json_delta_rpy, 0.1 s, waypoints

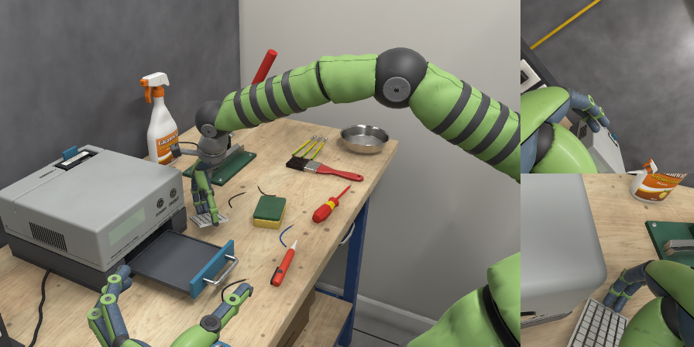R 783 -104 32, -24 22 -95, 72 -62 -33, 100, tips 14 -16 143, 24 98 143, 6 99 143. L 504 351 297, 37 -93 1, -93 -37 -3, 118, tips 15 27 141, 23 -110 144, 6 -110 144. Camera 237 673 671, 41 -77 -49, -89 -46 0

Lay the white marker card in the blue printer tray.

{"right": {"position": {"x": -18.7, "y": 14.9, "z": -4.5}, "rotation": {"roll": 0.7, "pitch": 1.9, "yaw": -15.4}, "grip": 0.81, "thumb": {"thumb_x": 1.0, "thumb_y": 2.0, "thumb_z": 0.0}, "index": {"index_x": -0.4, "index_y": -1.9, "index_z": 0.4}, "middle": {"middle_x": -0.2, "middle_y": -0.4, "middle_z": 0.4}}, "left": {"position": {"x": 0.3, "y": -0.6, "z": 0.1}}}
